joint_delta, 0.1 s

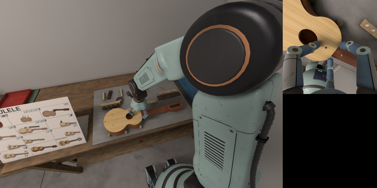R joints -17 14 122 -2 35 108, 366 122 88, 0 2 -100, 1 -100 -2, 54, tips 0 -36 147, 29 18 146, -30 19 146. Torso joints 263. Base. Camera 48 191 667, 62 -16 -77, -26 -97 0

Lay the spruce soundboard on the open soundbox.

R501502501504495496485t500507498i494495498m507494498 B500500500
